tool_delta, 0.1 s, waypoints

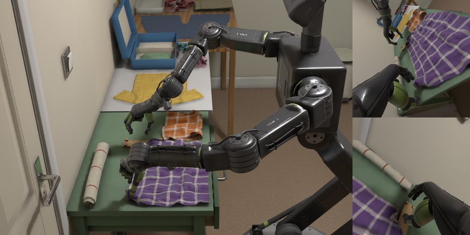R -176 958 1579, -18 98 0, -98 -18 -5, 45, tips 15 16 124, 24 77 125, 6 77 125, -9 40 66, -21 39 59. L -175 968 1244, -28 96 -1, 6 1 -100, 46, tips 15 -16 124, 23 -77 125, 7 -77 125, -10 -40 66, -22 -39 59. Base. Camera 1828, -2 50 87, 100 3 0

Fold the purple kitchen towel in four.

R510488498502503488501t500500500i500500500m500500500r500500500l500500500 L500501500500500500501t500500500i501500500m500499500r500500500l500500500 B500501500
